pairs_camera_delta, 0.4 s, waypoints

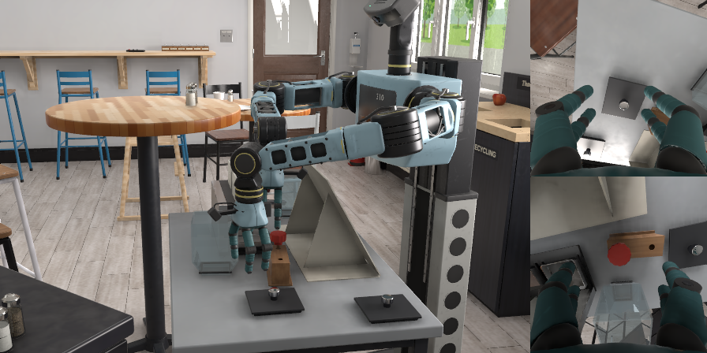R 13 99 1499, -1 96 27, -2 27 -96, 112, tips 19 -66 131, 19 66 131, -19 67 131, -19 -66 131. L -34 179 1281, 0 97 25, -40 -23 89, 66, tips 18 41 131, 19 -41 131, -19 -42 131, -19 41 131. Base. Camera 633, 1 -97 -26

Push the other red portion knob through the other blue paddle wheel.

R: position x=-1 y=+5 z=+2 rotation rx=-0.4 ry=-0.1 rz=+0.1 thumb thumb_x=+0 thumb_y=+0 thumb_z=+0 index index_x=+0 index_y=+0 index_z=+0 middle middle_x=+0 middle_y=+0 middle_z=+0 ring ring_x=+0 ring_y=+0 ring_z=+0 | L: position x=+0 y=+0 z=+0 grip=-1 thumb thumb_x=+0 thumb_y=+0 thumb_z=+0 index index_x=+0 index_y=+0 index_z=+0 middle middle_x=+0 middle_y=+0 middle_z=+0 ring ring_x=+0 ring_y=+1 ring_z=+0 | base forward=+0 left=+0 turn_left=+0.0
